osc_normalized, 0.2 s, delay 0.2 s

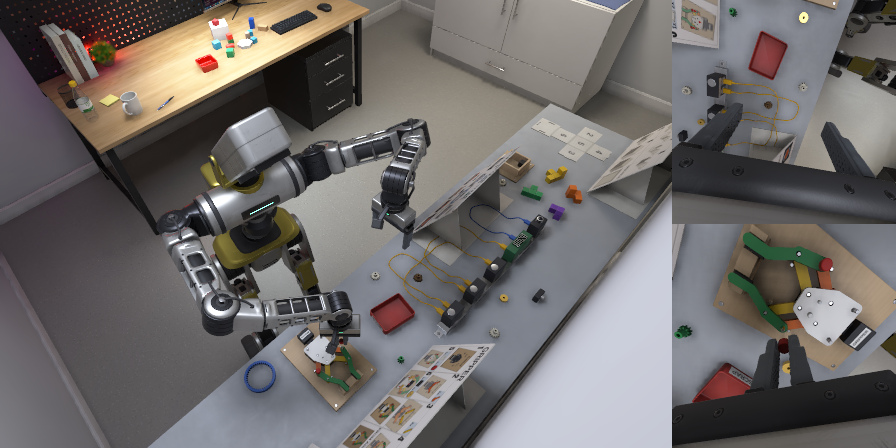R 452 28 101, 0 0 -100, -57 -82 0, 13. L 370 260 348, 0 0 -100, -98 -18 0, 95. Base. Camera 918 -231 1303, -54 31 -78, 55 83 -5

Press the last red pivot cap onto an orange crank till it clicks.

[0.004, -0.001, -0.024, 0.000, 0.000, 0.000, 0.99, 0.000, 0.000, 0.000, 0.000, 0.000, 0.000, -0.72, 0.000, 0.000, 0.000]
